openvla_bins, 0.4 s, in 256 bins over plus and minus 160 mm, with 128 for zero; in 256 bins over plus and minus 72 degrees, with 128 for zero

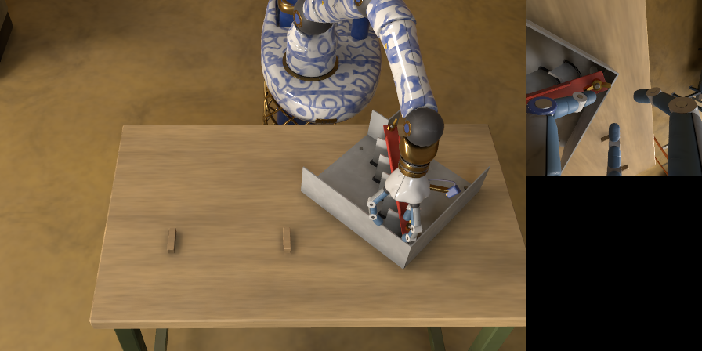R 289 106 1369, -7 79 61, -68 41 -61, 61, tips 0 -37 142, 34 20 142, -34 20 142. Base. Camera 2141, 1 -62 -79

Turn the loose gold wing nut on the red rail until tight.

141 122 128 143 84 84 58 128 134 124 118 122 126 137 123 126 128 128 128
